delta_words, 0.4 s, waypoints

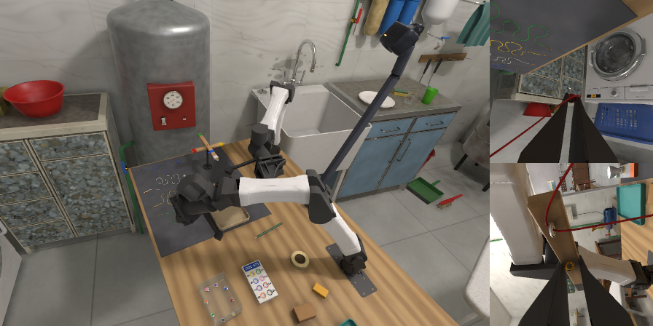R 122 589 609, 40 1 -92, -3 100 0, 17. L -152 725 561, -69 63 36, -52 -8 -85, 8. Camera 854, 5 64 77, 100 -8 0

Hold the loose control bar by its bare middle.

R close 10 L right 27 down 68 away 8 tipnear 5 cw 1 tipright 9 close 3
